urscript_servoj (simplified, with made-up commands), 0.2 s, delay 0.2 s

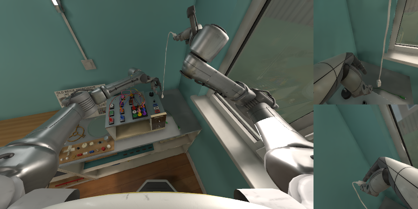R joints 59 39 -39 128 7 -95 129, 679 -98 1480, 71 58 -39, 67 -72 16, 1, tips 17 39 134, 18 63 135, 7 48 69, -11 47 61. L joints 61 28 -57 73 78 -46 25, 753 -16 1092, -25 -42 -87, -86 50 0, 22, tips 14 -24 134, 16 -78 135, 7 -47 80, -11 -43 72. Torso joints 941. Base. Head 0 49. Camera 136 0 1637, 66 0 -75, 0 -100 0
right: servoj([1.0214, 0.6745, -0.6801, 2.2378, 0.1137, -1.6635, 2.2547])
right: rq_move(253)
right: set_thumb([0.017, 0.039, 0.134])
right: set_index([0.018, 0.063, 0.135])
right: set_middle([0.007, 0.048, 0.069])
right: set_ring([-0.011, 0.047, 0.061])
left: servoj([1.0600, 0.4959, -1.0009, 1.2772, 1.3543, -0.8007, 0.4391])
left: rq_move(202)
left: set_thumb([0.014, -0.024, 0.134])
left: set_index([0.016, -0.078, 0.135])
left: set_middle([0.007, -0.047, 0.080])
left: set_ring([-0.011, -0.043, 0.072])
set_torso([0.941])
set_base([0.000, 0.000, 0.0000])
set_head([0.0008, 0.8499])

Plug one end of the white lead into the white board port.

right: rq_move(255)
right: set_thumb([0.016, 0.046, 0.132])
right: set_index([0.018, 0.056, 0.133])
right: set_middle([0.007, 0.049, 0.068])
left: servoj([1.0522, 0.4590, -1.0190, 1.2735, 1.3830, -0.8267, 0.3821])
left: rq_move(220)
left: set_thumb([0.015, -0.031, 0.134])
left: set_index([0.017, -0.071, 0.135])
left: set_middle([0.006, -0.047, 0.080])
left: set_ring([-0.011, -0.043, 0.071])
set_base([0.000, 0.000, 0.0003])
set_head([-0.0014, 0.8499])
